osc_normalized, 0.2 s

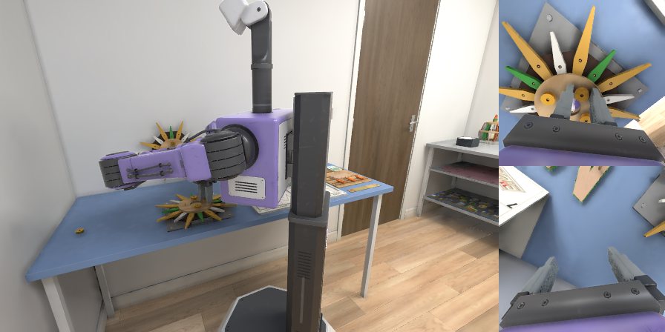R 400 -319 77, 0 0 -100, 4 100 0, 94. L 312 -50 44, 0 0 -100, -93 36 1, 32. Base. Camera -176 722 455, 34 -89 -29, -94 -35 -2

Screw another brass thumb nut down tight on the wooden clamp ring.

[0.000, 0.000, 0.000, 0.000, 0.000, 0.000, -1.00, 0.000, 0.000, 0.000, 0.000, 0.001, 0.632, 0.32, 0.000, 0.000, 0.000]
